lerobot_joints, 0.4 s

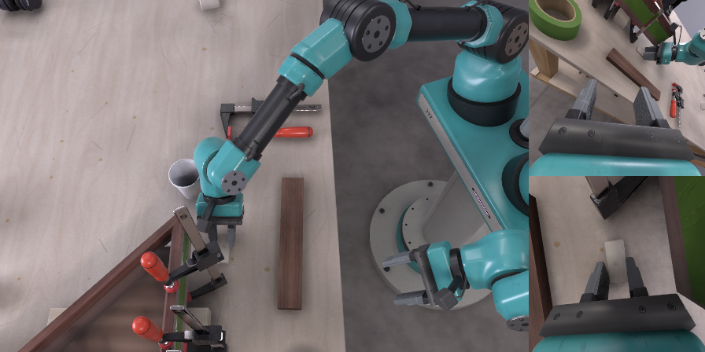R joints -18 61 62 15 42 116, 791 55 921, 20 56 -80, 94 -33 0, 29. L joints 18 8 131 127 23 44, 509 284 1050, 84 -24 -49, -1 -91 41, 59. Camera 758 446 1923, -9 -45 -89, -95 30 -6
{"right_j1.pos": -18.3, "right_j2.pos": 61.0, "right_j3.pos": 62.4, "right_j4.pos": 15.2, "right_j5.pos": 41.8, "right_j6.pos": 115.5, "right_grip.pos": 31, "left_j1.pos": 18.4, "left_j2.pos": 7.9, "left_j3.pos": 131.3, "left_j4.pos": 126.5, "left_j5.pos": 23.0, "left_j6.pos": 43.8, "left_grip.pos": 63}

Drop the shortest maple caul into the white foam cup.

{"right_j1.pos": -18.4, "right_j2.pos": 60.3, "right_j3.pos": 62.9, "right_j4.pos": 15.0, "right_j5.pos": 41.8, "right_j6.pos": 115.6, "right_grip.pos": 0, "left_j1.pos": 18.4, "left_j2.pos": 7.9, "left_j3.pos": 131.2, "left_j4.pos": 126.5, "left_j5.pos": 23.0, "left_j6.pos": 43.8, "left_grip.pos": 63}
